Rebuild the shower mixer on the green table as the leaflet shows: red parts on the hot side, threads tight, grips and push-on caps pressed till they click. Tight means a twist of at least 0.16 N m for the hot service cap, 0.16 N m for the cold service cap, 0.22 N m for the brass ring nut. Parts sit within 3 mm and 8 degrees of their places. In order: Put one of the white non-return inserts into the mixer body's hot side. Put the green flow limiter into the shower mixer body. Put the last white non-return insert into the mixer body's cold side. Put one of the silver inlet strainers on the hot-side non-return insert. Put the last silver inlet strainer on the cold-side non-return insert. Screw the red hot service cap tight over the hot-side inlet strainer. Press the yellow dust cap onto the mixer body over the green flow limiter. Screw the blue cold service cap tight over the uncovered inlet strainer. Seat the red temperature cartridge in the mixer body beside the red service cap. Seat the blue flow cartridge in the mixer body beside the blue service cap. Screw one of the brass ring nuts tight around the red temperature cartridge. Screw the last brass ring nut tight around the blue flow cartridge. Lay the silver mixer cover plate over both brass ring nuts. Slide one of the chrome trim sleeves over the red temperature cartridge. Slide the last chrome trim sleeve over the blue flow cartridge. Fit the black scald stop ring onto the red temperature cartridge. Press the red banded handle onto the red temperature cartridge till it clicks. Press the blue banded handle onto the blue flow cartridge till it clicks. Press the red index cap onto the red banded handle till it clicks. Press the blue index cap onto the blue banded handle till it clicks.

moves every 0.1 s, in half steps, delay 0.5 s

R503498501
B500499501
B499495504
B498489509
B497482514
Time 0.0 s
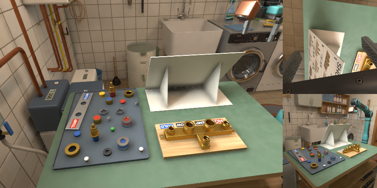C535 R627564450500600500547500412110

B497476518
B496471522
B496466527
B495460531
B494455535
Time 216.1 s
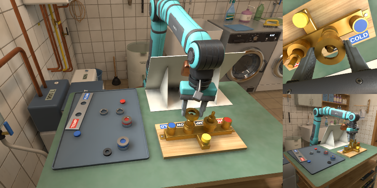C535 R547612373500600500400500507051

R501510502
hold
hold
R499498503500546500500
R499498503500590500500
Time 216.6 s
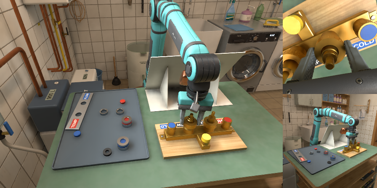C535 R546621373500600500400500507051

R499498503500626500500
R499498503500630500500
R499498503500632500500
R499498503500632500500
R501498502498632501500
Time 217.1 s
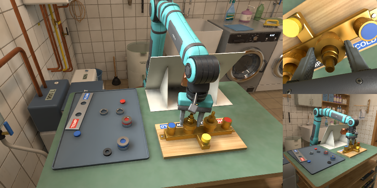C535 R546623373500600500402500520051

R501498502498632501500
R501498502498632501500
R501498502499632498500
R498498501497632499500
R498498501498632501500
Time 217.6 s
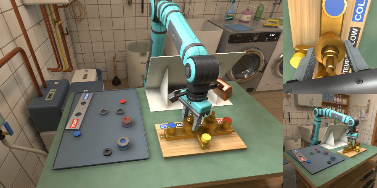C535 R546623373500600500465500594051

R498498501498632501500
R501498502498632501500
R501498502498632501500
R501498502498634501500
R498498501498634501500
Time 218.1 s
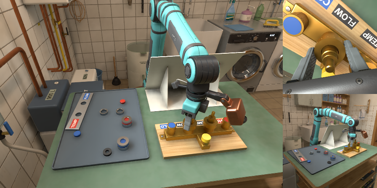C535 R546623373500600501561500579051

R498498501498632501500
R498498501499632503500
R498498501501632502500
R499498503501632502500
R499498503501632502500
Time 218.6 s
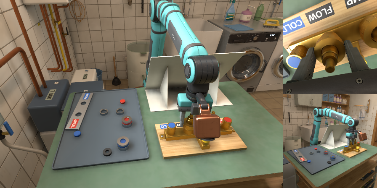C535 R546623373501600500599500489051

R499498503501632502500
R499498503501632502500
R499498503501632502500
R499498503500632500500
R499498503500632500500
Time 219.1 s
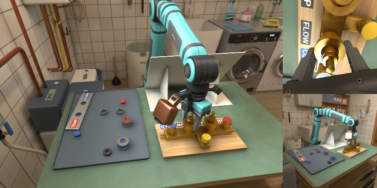C535 R546623373500600500543500410051

R499498503500632500500
R499498503500612500500
R499498503500570500500
hold
hold
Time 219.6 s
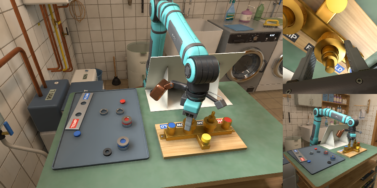C535 R546623373500600500446500416051

hold
R499498503500500500510
R499498503500500500508
R498498501500494500500
R500498500500458500500
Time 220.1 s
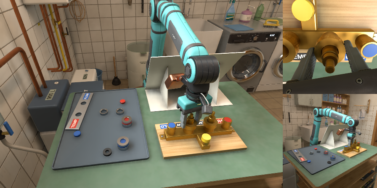C535 R546623373500600500407500463051

R500498500500414500500
R501498502500380500500
R499498503500370500500
R499498503500368500500
R499496503500368500500
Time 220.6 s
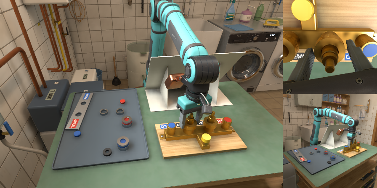C535 R546623373500600500407500462059

R501496502500366500500
R501496502500368500500
R499498503498368501500
R499498503497368499500
R499498503499368498500
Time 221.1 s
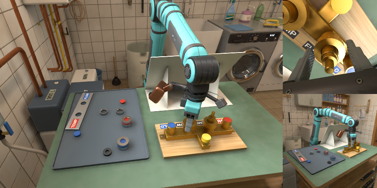C535 R546623373500600500473500404059

R498498501500368500500
R498498501500368500500
R499498503499368498500
R499496503499368498500
R501496502499368498500
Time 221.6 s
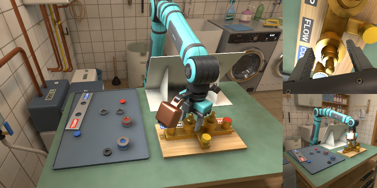C535 R546623373500600500561500420059

R500496500500368500500
R501498502500368500500
R498498501500368500500
R499498503500368500500
R498498501502368499500
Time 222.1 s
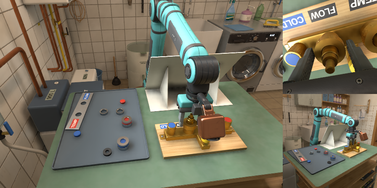C535 R546623373500600500598500520059

R499498503502368499500
R500498500502368499500
R499498503500366500500
R501498502500366500500
R499498503500368500500
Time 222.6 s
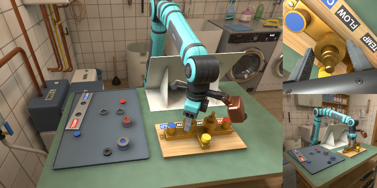C535 R546623373499600500544501590059

R500496500502368499500
R498496501501368502500
R500498500501384502500
R499498503501426502500
hold
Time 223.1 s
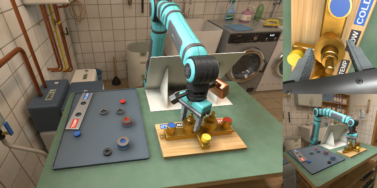C535 R546623373500600499437501578059

R499498503500494500500
hold
hold
R501496502500502500483
R501498502500508500500
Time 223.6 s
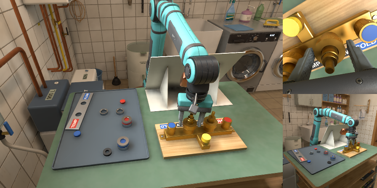C535 R546623373500600500400500507059

R501498502500546500500
R499498503500588500500
R499498503500622500500
R499498503500632500500
R499498503500634500500
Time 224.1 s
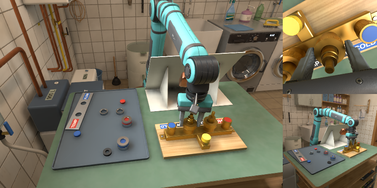C535 R546623373500600500400500506054

R499498503500632500500
R499498503500632500500
R499498503500632500500
R499498503500632500500
R501498502500632500500
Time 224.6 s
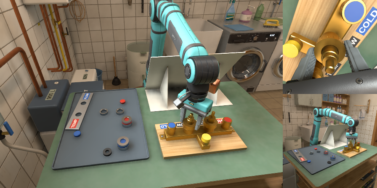C535 R546623373500600500430500572052

R501498502500632500500
R501498502500632500500
R499498503500632500500
R499498503500632500500
R499498503500632500500
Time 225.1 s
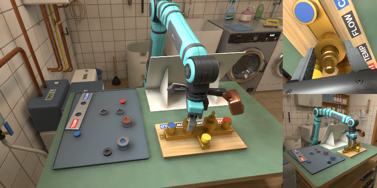C535 R546623373500600500515500599052

R499498503500632500500
R499498503500632500500
R499498503500632500500
R501498502500632500500
R501498502500634500500
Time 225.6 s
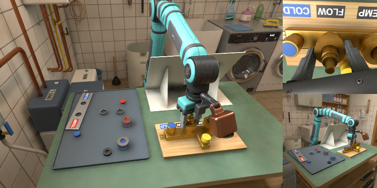C535 R546623373500600500595500530052

R501498502500634500500
R499498503500632500500
R499498503500632500500
R499498503500632500500
R499498503500632500500
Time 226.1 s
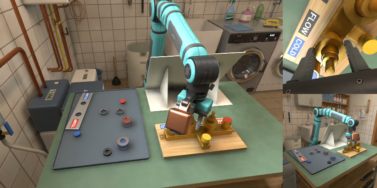C535 R546623373500600500582500442052

R499498503500632500500
R499498503500632500500
R499498503500632500500
R499498503500612500500
R499498503500570500500
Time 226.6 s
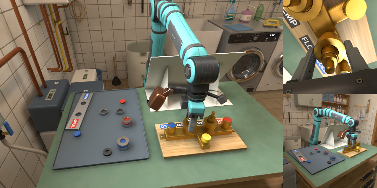C535 R546623373500600500493500400052

hold
hold
hold
R499498503500500500510
R499498503500500500507
